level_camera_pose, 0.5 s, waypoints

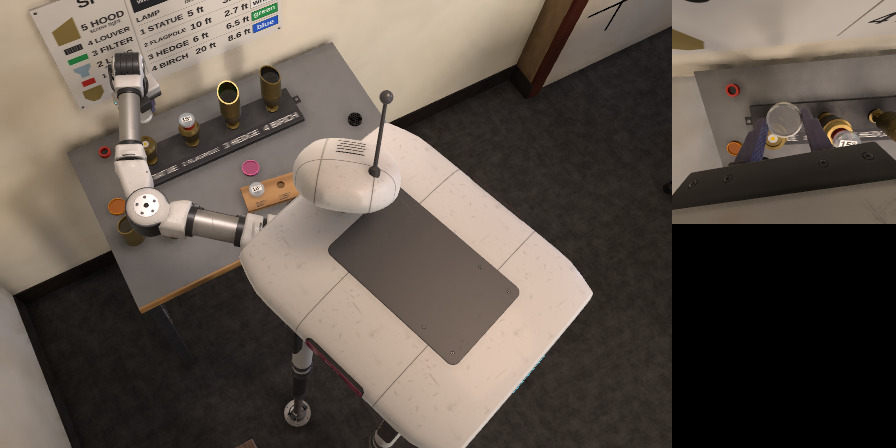R -437 1559 1014, -8 99 10, 79 0 61, 47. Base. Camera 1719, 4 91 41, 100 -5 0
R391890503492599510579500561047 B500500500

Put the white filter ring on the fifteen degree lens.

R418888503494599510585500552042
